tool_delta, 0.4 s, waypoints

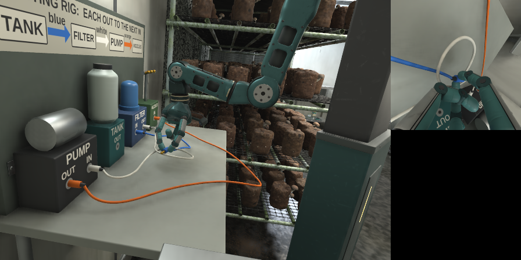R -59 268 692, -15 78 -61, -28 -62 -73, 22, tips 0 30 106, 12 7 155, -12 7 155. Base. Camera 333, 3 28 96, 100 -9 0

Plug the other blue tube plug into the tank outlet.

R466522506497471542485t500499500i480489488m521488488 B500500500
